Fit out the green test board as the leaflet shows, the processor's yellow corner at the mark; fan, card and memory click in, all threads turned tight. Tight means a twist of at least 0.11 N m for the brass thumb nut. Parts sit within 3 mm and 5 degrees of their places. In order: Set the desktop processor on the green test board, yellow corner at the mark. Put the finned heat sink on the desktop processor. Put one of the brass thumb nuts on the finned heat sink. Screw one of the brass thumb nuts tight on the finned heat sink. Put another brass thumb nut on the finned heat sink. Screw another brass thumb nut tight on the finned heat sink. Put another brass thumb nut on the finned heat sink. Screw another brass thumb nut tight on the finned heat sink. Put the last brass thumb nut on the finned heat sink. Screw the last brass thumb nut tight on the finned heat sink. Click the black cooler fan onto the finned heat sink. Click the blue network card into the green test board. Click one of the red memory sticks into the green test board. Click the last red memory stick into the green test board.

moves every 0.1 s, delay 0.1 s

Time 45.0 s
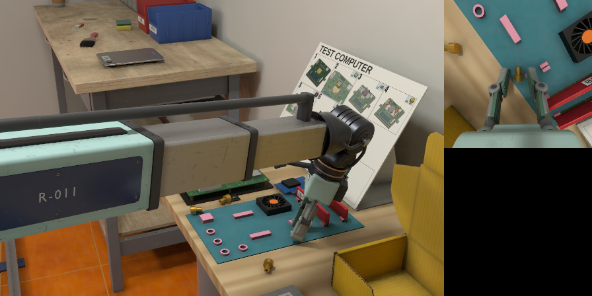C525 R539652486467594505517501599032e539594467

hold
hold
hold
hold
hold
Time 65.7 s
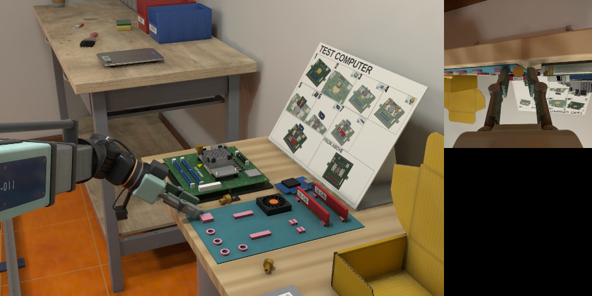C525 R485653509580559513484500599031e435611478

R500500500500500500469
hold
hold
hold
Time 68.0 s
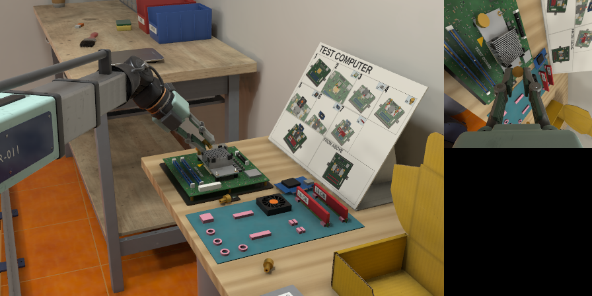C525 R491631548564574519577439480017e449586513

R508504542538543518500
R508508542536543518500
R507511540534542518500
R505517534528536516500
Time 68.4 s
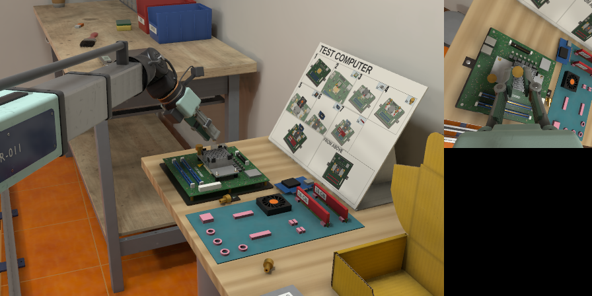C525 R494633561558578521563472428017e454585523

R504520525521527512500
R502519515513516507500
R501515506
hold
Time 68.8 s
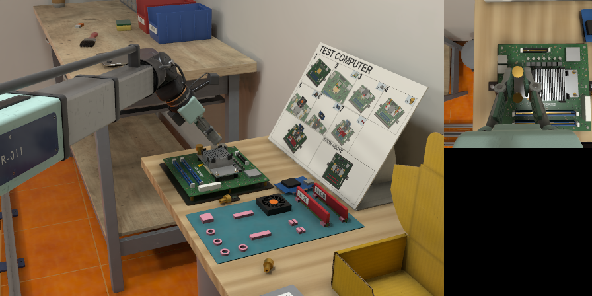C525 R495640570554581523539500408017e458591533

hold
R500500500500500500500
R500500500
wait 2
R500501500
R500502500500501500500
R500504500
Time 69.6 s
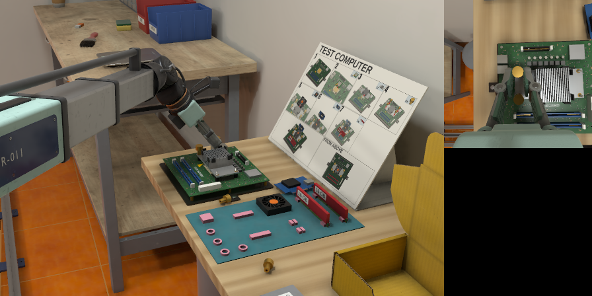C525 R495641569554581523538500408017e458592532

R500505500499501500500
R500506500
R500506500
R500506500
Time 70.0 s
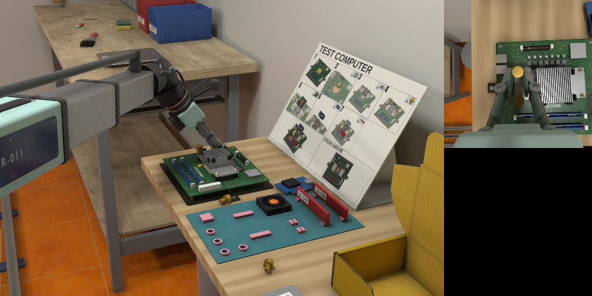C525 R495643569554581522537500407017e458593533

hold
R499502500500500501500
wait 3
R500503500500500501510
R500503500500500501506
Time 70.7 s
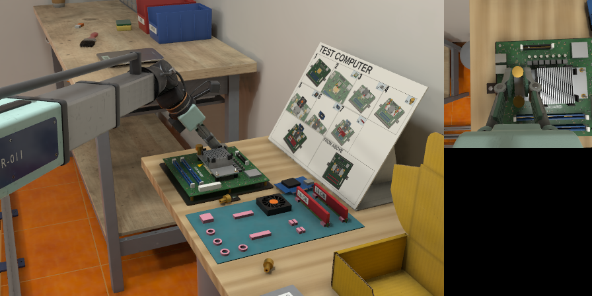C525 R495644570554581522537500407017e458594533

hold
R500501500
R500499500499500502500
R500498500497500507500
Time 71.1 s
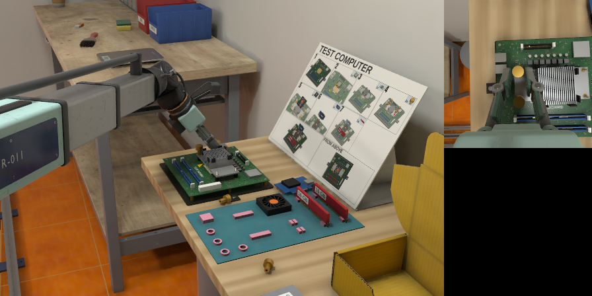C525 R495644570554581522537500407023e458594533

R502497501494500514500
R504496501491500523500
R505495502488500530500
R505496502487500533500
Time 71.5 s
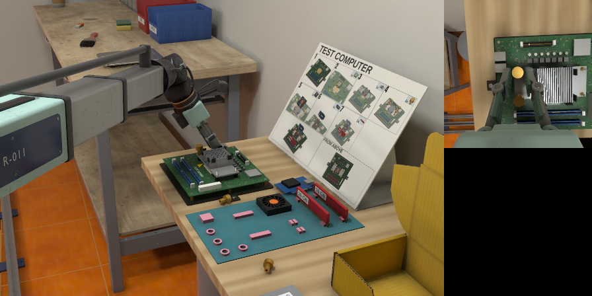C525 R496644570541590516537500407023e465590537

R505496503488500530496
R504497502490500524500
R502498502494500516500
R501499500497500508500
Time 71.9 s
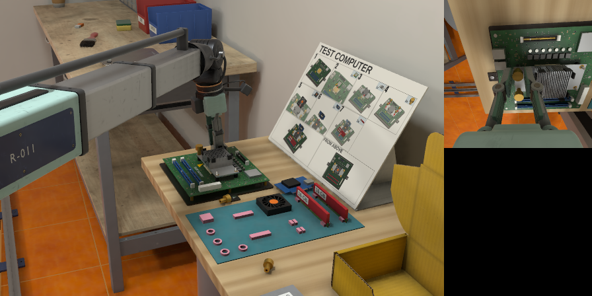C525 R498642570504600501537500407019e487583547

hold
R500500500
hold
hold
hold
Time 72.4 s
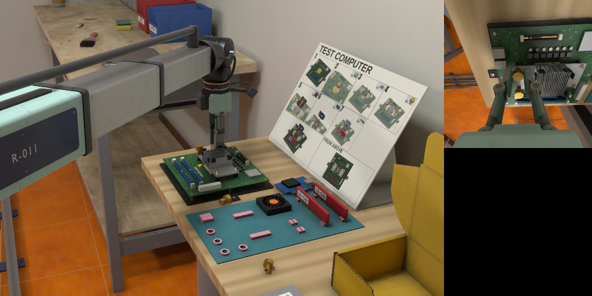C525 R498642571500600500537500407019e488583548

hold
R506500500
R511500501
R512500505
R506500507
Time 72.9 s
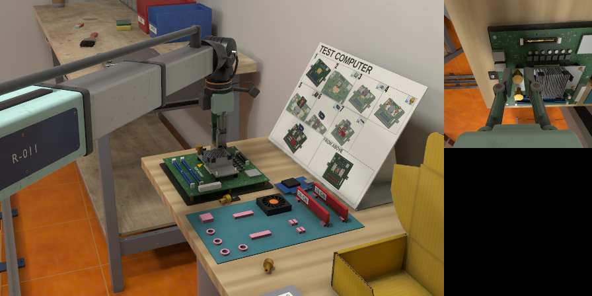C525 R500642571500600500537500407019e491583548

R490500501
R474500493
R475500488
R488500490
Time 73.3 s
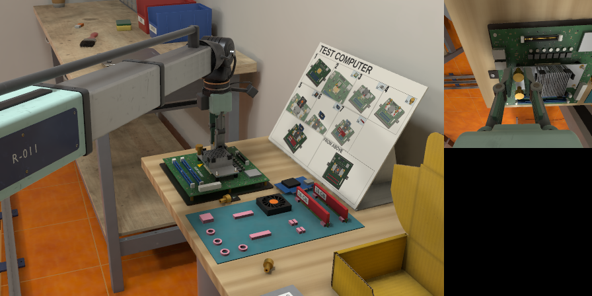C525 R495642570500600500537500407019e486583547

R511500500
R527500508
R526500512
R512500509
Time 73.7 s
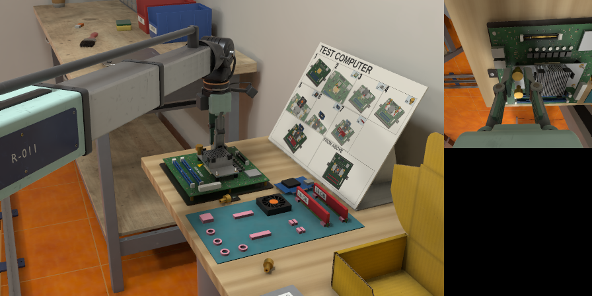C525 R499642571500600500538500407019e489583547

R488500500
R472500492
R474500488
R489500491
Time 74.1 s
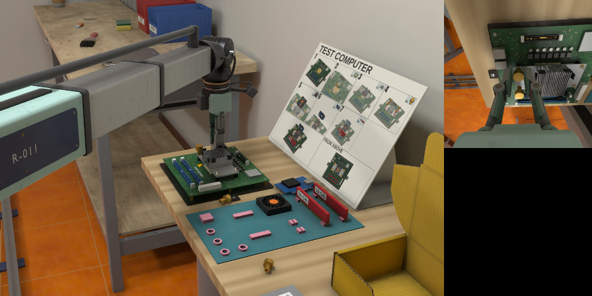C525 R496642570500600500537500407019e488583548

R512500500
R527500508
R526500512
R512500509
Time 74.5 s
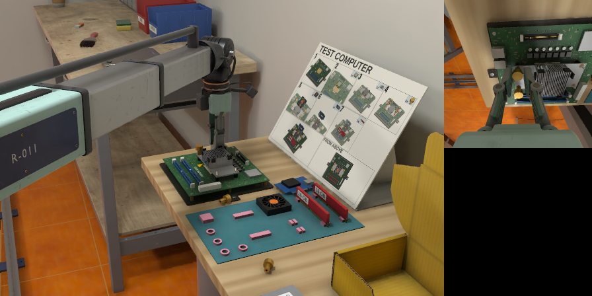C525 R500642571500600500537500407019e491583548

R489500500
R472500492
R474500488
R489500490
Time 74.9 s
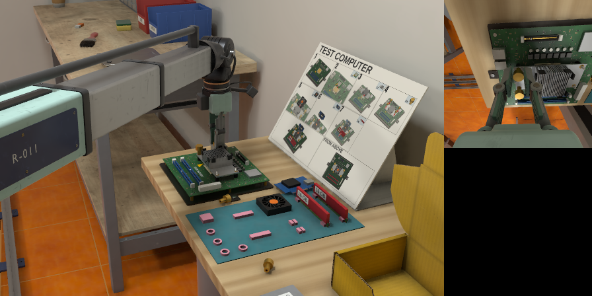C525 R495642570500600500537500407019e486583547

R512500500
R527500508
R526500512
R511500509
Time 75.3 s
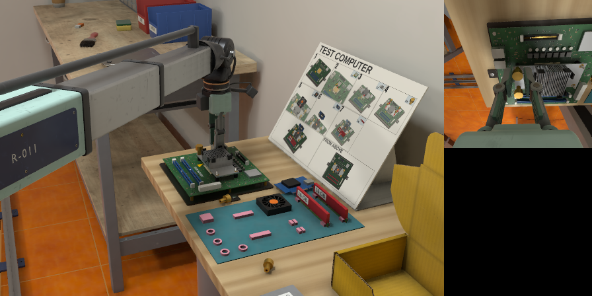C525 R499642571499600500538500407019e489583547

R489500500
R473500492
R475500488
R489499491
